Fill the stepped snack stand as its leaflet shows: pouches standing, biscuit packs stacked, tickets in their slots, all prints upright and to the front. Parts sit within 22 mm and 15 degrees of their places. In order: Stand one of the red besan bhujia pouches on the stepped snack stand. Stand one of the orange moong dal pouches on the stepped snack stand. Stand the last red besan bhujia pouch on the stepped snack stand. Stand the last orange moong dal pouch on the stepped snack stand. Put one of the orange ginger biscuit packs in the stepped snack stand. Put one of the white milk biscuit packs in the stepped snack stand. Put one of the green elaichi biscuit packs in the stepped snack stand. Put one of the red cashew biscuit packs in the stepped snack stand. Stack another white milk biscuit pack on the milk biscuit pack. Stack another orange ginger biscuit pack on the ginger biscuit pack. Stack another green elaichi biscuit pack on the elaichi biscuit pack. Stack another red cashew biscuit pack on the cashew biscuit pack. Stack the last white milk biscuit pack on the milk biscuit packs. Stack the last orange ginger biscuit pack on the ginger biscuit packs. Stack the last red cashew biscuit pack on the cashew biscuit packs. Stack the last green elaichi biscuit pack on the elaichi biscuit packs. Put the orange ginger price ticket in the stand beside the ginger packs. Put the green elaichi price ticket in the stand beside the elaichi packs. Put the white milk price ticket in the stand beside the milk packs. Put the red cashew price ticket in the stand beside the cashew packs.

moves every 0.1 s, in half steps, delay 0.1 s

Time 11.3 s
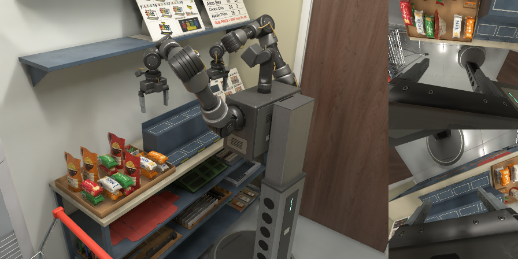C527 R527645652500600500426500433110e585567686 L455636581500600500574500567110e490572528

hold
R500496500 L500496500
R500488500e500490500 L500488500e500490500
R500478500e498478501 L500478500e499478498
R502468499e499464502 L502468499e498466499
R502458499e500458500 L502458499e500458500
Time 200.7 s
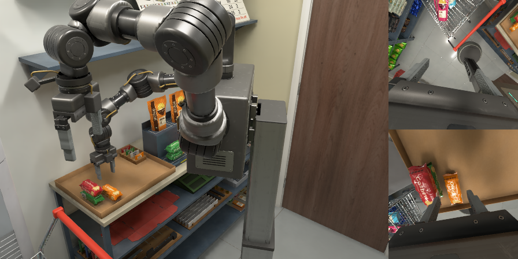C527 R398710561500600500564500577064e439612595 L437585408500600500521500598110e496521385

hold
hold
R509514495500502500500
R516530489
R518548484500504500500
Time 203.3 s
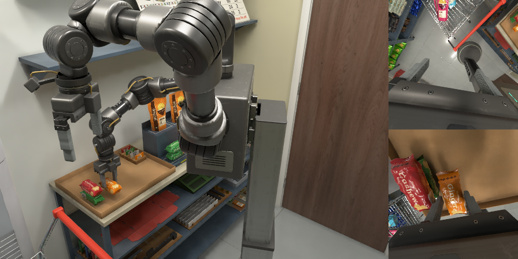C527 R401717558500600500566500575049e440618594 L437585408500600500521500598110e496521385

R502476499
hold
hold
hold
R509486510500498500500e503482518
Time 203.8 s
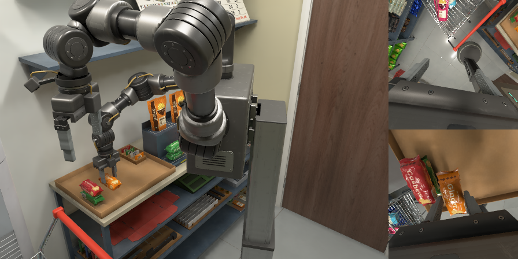C527 R401714558500600500566500575049e440616595 L437585408500600500521500598110e496521385

R523470522500494500500
R545464547500486500500
R566470568500476500500
R583478582500468500500
R590482590499464498500
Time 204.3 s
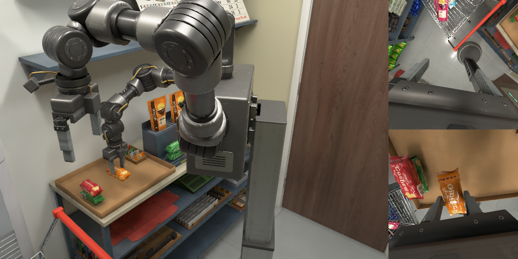C527 R412707568499600500555500583049e444610608 L437585408500600500521500598110e497521386

R595484593499460498500
R593484593499456498500e569470596
R594484591499454498500
R592484591499452498500
R592484591500452500500
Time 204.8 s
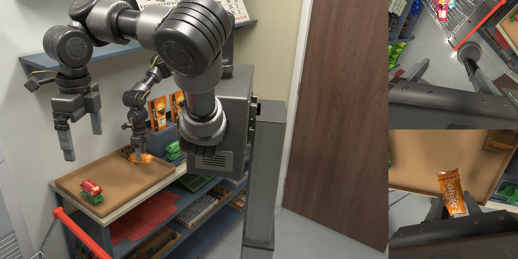C527 R436703592500600500520500598049e461603635 L437585408500600500521500598110e496521385

R588486593500452500500
R587486595500452500500
R588488597500450500500e622482566
R585490596500452500500
R584494598502452499500e637504547 Le499500498
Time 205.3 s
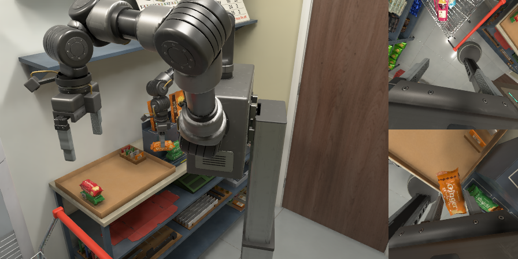C527 R459700617499600500476500597049e490598655 L437585408500600500521500598110e496521385

R585496602501452498500e645512538
R582496601500456500500e638506523
R582496601500458500500
R580496599500460500500
R575496605502462499500
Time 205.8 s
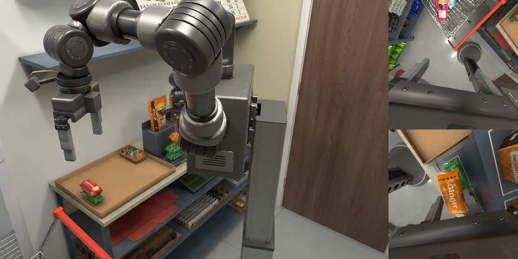C527 R481699644500600499439500580049e527599664 L437585408500600500521500598110e496521385

R569498605502466499500
R551502593502476499500
R536508577502486499500
R521514556500492500500
R511522536
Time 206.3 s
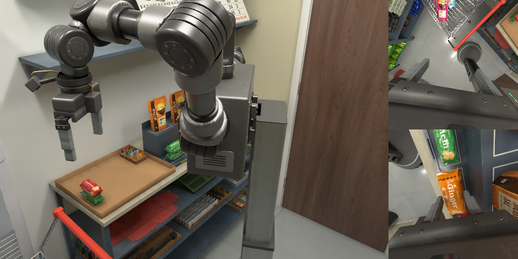C527 R495700667500600500424500564049e548601662 L437585408500600500521500598110e496521385

R504528522
R502528514
R502518508
hold
hold
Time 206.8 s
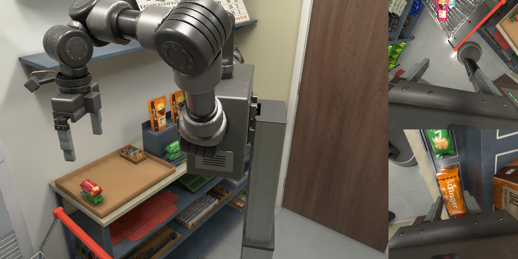C527 R496705672500600500423500564049e546601662 L437585408500600500521500598110e496521385

hold
hold
R500502500500500500517
hold
hold
hold
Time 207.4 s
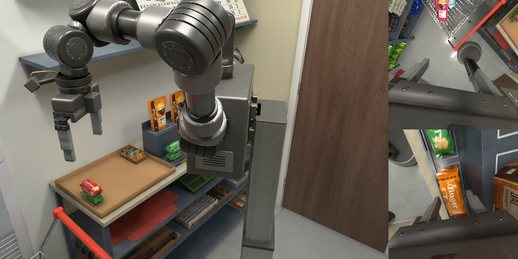C527 R496705672500600500423500564066e546601662 L437585408500600500521500598110e496521385

R499490498
R498472494
R492458480504498505500
R483458457506492513500
R464472429509484529500
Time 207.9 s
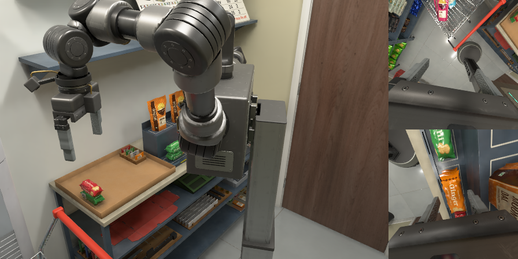C527 R495699669497600501422497563066e549601662 L437585408500600500521500598110e496521385

R440488405512478548500
R426498391511474551500
R418500387508472535500
R413504390509470516500
R407508392509468508500
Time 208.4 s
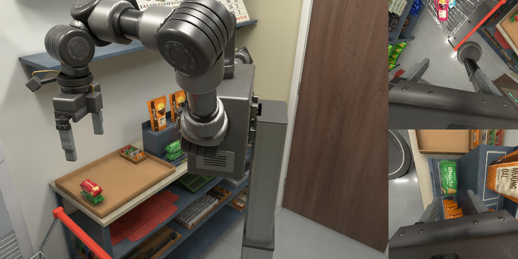C527 R476697641464593506416465540066e550602662 L438585408500600500521500598110e496521385

R408508394509466503500
R412508393509466503500
R413504390510464505500
R414504394510464505500
R412504395512464505500
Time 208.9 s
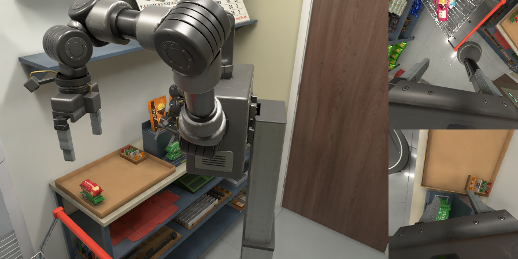C527 R455699616459591503410459513066e517604663 L437585408500600500521500598110e496521385

R413506397514466506500
R409506398516466506500e342512424
R409506398518466503500e343502409
R409506398520466502500e351496392
R414506401523468501500
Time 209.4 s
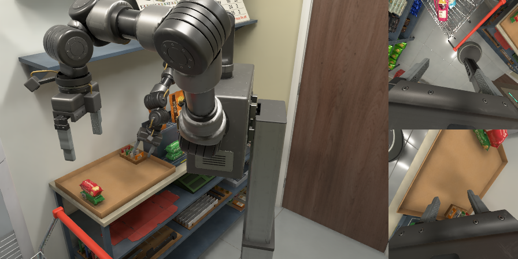C527 R431701589455589502413457478066e475608646 L437585408500600500521500598110e496521385

R413504399529468500500
R412504401534470496500
R414506407545470491500e391478305
R420506415557472483500
R423502419557474483500
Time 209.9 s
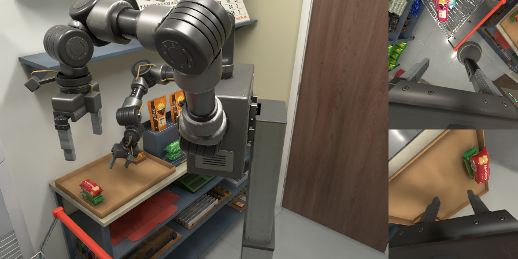C527 R408703564457588518422474443066e443605607 L437585408500600500521500598110e496521385

R422500415548476488500
R431500425534480494500
R447500443517486501500
R465502467507490502500
R481502487
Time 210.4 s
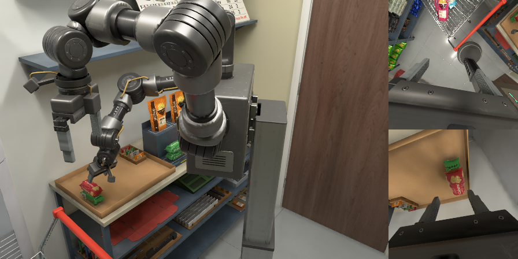C527 R391703545458582538433500426066e435607564 L437585407500600500521500598110e496521385

R493502496
hold
hold
R500500500
hold
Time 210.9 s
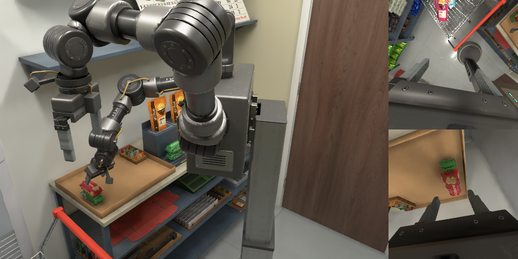C527 R389703544457582538434500425066e435608561 L437585408500600500521500598110e496521385

hold
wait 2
R485508513
R469520528500498500500
R456538540
R454552541
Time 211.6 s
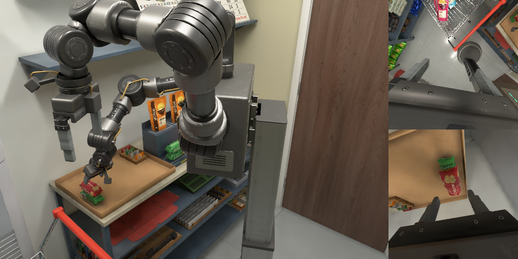C527 R385706547457582538434501424066e436611563 L437585408500600500521500598110e496521385

R469558530499498502500
R487554512
R498548501
R501540498500500500500
R501524498
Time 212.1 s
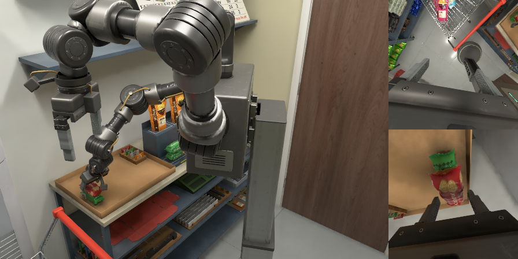C527 R380719552456582537435500424066e438620562 L437585408500600500521500598110e496521385

R500510500
hold
R501500502500500500460
R500498500500500500460
R500498500500500500460
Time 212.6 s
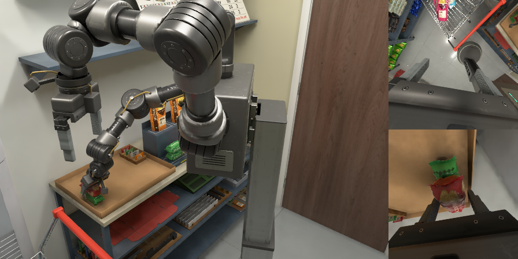C527 R380722552456582537435500424066e438623561 L437585408500600500521500598110e496521385

R500498500500500500461
hold
hold
R501498502
R500486500
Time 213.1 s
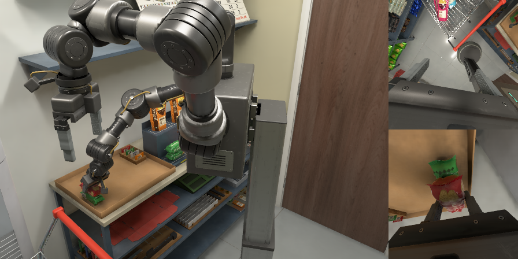C527 R380722552456582537435500424050e438623561 L437585408500600500521500598110e496521385

R500470500
R500450500
R500438500
R500442500
R502456499
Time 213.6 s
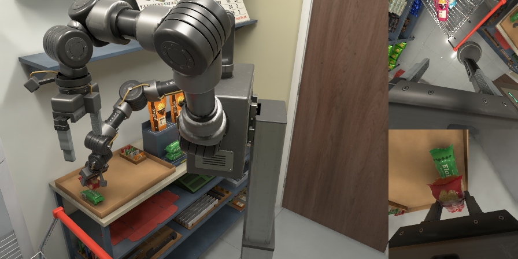C527 R380711552456582537435500424050e436615564 L437585408500600500521500598110e496521385

R502476499
hold
R500500500
hold
hold
R520498513500508500500
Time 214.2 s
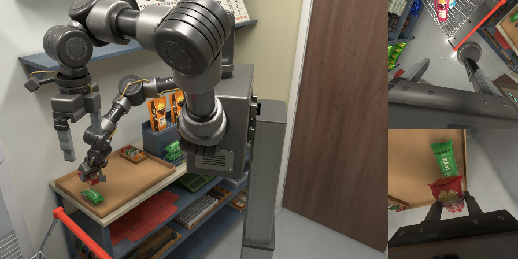C527 R380707552457582537435500424050e435610565 L437585408500600500521500598110e496521385

R543496527496518501500
R571494543487534506500
R589494555476546509500
R591494554460548514500
R581496547449546519500
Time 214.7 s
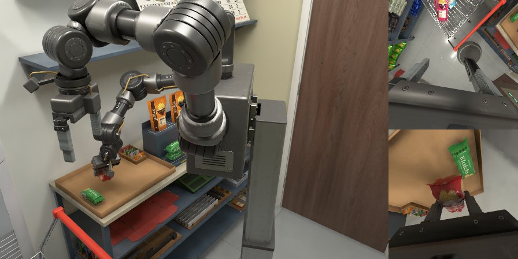C527 R398706562462586535416484448050e436608584 L437585408500600500521500598110e496521385

R575496540445544519500
R574494538446544514500
R571494535447544512500
R571494535450542509500
R574494536451542504500
